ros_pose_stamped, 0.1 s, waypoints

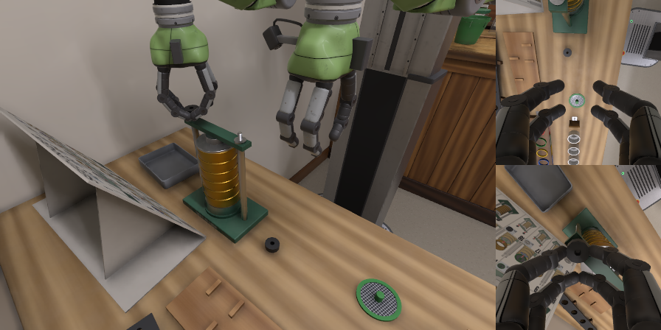R 609 -69 243, 0 0 -100, -82 57 0, 24, tips 18 -20 146, 18 20 146, -18 6 142, -18 -6 142. L 543 167 263, 0 0 -100, -99 -11 0, 35, tips 19 25 147, 18 -26 147, -18 -25 146, -18 26 146. Camera 830 355 464, -51 -61 -60, -75 66 -3
right_pose: {position: {x: 0.6089, y: -0.0692, z: 0.2432}, orientation: {x: -0.462, y: 0.887, z: -0.001, w: 0.001}}
right_gripper: {position: 0.0240}
right_thumb: {thumb_x: 0.0181, thumb_y: -0.0202, thumb_z: 0.1464}
right_index: {index_x: 0.0184, index_y: 0.0198, index_z: 0.1464}
right_middle: {middle_x: -0.0184, middle_y: 0.0064, middle_z: 0.1419}
right_ring: {ring_x: -0.0184, ring_y: -0.0058, ring_z: 0.1417}
left_pose: {position: {x: 0.5426, y: 0.1667, z: 0.2632}, orientation: {x: -0.744, y: 0.668, z: 0.000, w: 0.001}}
left_gripper: {position: 0.0351}
left_thumb: {thumb_x: 0.0187, thumb_y: 0.0255, thumb_z: 0.1466}
left_index: {index_x: 0.0184, index_y: -0.0256, index_z: 0.1466}
left_middle: {middle_x: -0.0184, middle_y: -0.0249, middle_z: 0.1464}
left_ring: {ring_x: -0.0184, ring_y: 0.0256, ring_z: 0.1462}

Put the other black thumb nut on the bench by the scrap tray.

right_pose: {position: {x: 0.6029, y: -0.0667, z: 0.2433}, orientation: {x: -0.598, y: 0.801, z: -0.001, w: 0.000}}
right_gripper: {position: 0.0092}
right_thumb: {thumb_x: 0.0181, thumb_y: -0.0059, thumb_z: 0.1412}
right_index: {index_x: 0.0184, index_y: 0.0000, index_z: 0.1391}
right_middle: {middle_x: -0.0184, middle_y: 0.0018, middle_z: 0.1391}
right_ring: {ring_x: -0.0184, ring_y: 0.0001, ring_z: 0.1397}
left_pose: {position: {x: 0.5422, y: 0.1660, z: 0.2641}, orientation: {x: -0.745, y: 0.667, z: 0.003, w: 0.001}}
left_gripper: {position: 0.0353}
left_thumb: {thumb_x: 0.0187, thumb_y: 0.0257, thumb_z: 0.1466}
left_index: {index_x: 0.0184, index_y: -0.0258, index_z: 0.1467}
left_middle: {middle_x: -0.0184, middle_y: -0.0252, middle_z: 0.1465}
left_ring: {ring_x: -0.0184, ring_y: 0.0258, ring_z: 0.1463}
